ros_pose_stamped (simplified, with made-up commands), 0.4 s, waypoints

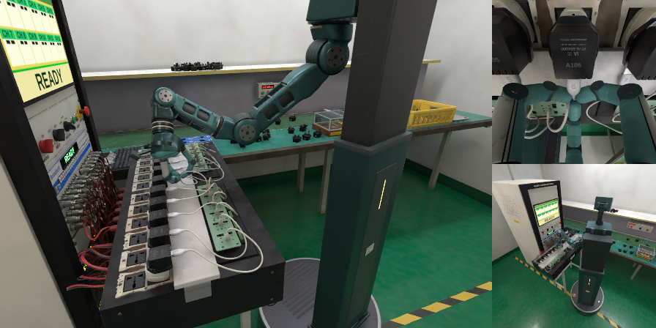R 227 467 165, -7 -21 -98, 66 -74 11, 6, tips 0 -12 136, 9 5 136, -10 6 137. Base. Camera -482 729 540, 74 -54 -41, -60 -80 -2
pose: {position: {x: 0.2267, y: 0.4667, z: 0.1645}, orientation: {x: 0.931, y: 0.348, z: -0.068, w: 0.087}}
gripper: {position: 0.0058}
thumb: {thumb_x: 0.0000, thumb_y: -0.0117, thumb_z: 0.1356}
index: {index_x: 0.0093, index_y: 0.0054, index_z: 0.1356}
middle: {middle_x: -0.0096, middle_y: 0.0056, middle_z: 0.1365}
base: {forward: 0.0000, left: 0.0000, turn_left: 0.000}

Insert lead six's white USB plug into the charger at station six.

pose: {position: {x: 0.2296, y: 0.4758, z: 0.1658}, orientation: {x: 0.932, y: 0.348, z: -0.066, w: 0.079}}
gripper: {position: 0.0000}
thumb: {thumb_x: 0.0000, thumb_y: -0.0098, thumb_z: 0.1346}
index: {index_x: 0.0075, index_y: 0.0045, index_z: 0.1350}
middle: {middle_x: -0.0066, middle_y: 0.0035, middle_z: 0.1345}
base: {forward: -0.0010, left: 0.0000, turn_left: 0.001}
